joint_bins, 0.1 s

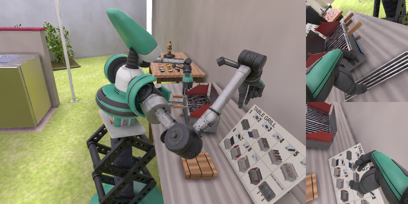R joints 144 102 -89 107 -74 101 167, 345 -457 365, 0 0 -100, 91 42 0, 32, tips 15 23 124, 24 71 126, 6 71 125, -10 41 66, -21 40 60. L joints 97 40 -93 65 131 -90 -97, 535 183 121, -3 -5 -100, 51 86 -6, 65, tips 15 -7 125, 24 -87 126, 6 -87 126, -10 -41 66, -22 -39 59. Torso joints 224. Base. Camera -282 -909 709, 40 79 -45, 90 -44 2

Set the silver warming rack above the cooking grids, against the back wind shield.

128 128 128 128 128 128 128 86 128 128 128 128 128 128 128 128 128 128 128 128 128 128 128 124 127 128 127 126 130 125 172 128 128 128 128 128 128 128 128 128 128 128 128 128 128 128 128 128 128 128
